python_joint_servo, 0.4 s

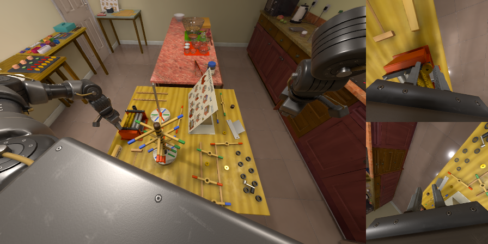R joints 129 16 -123 117 -75 0 116, 547 -222 419, 41 -29 -86, -81 32 -49, 26. L joints 73 78 -103 97 -61 -7 95, 365 573 116, 0 0 -100, 21 98 0, 33. Torso joints 932. Base. Head 22 54. Camera 118 28 759, 55 22 -81, 37 -93 0
right.servo_j([2.245, 0.278, -2.154, 2.042, -1.301, 0.008, 2.032])
right.gripper.move(0.026)
left.servo_j([1.271, 1.365, -1.802, 1.689, -1.058, -0.120, 1.661])
left.gripper.move(0.033)
torso.move(0.932)
base.move(0.000, 0.000, 0.000)
head.move(0.384, 0.942)

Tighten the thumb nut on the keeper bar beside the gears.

right.servo_j([2.244, 0.278, -2.154, 2.043, -1.301, 0.006, 2.034])
left.servo_j([1.208, 1.371, -1.730, 1.686, -1.062, -0.120, 2.575])
head.move(0.383, 0.942)
